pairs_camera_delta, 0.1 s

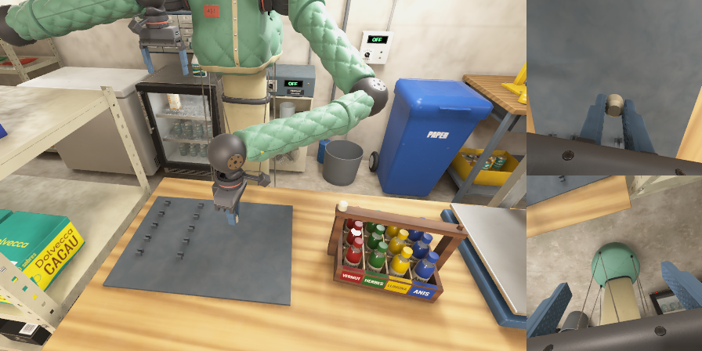R -308 -341 823, 1 78 63, -98 -10 14, 110. L -80 113 701, 1 78 62, -25 60 -76, 21. Base. Camera 643, -1 -78 -62

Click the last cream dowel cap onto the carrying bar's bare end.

R: position x=+0 y=+0 z=+0 | L: position x=+50 y=-13 z=-23 rotation rx=+0.1 ry=+0.1 rz=-0.1 grip=-21 | base forward=+0 left=+0 turn_left=+0.0
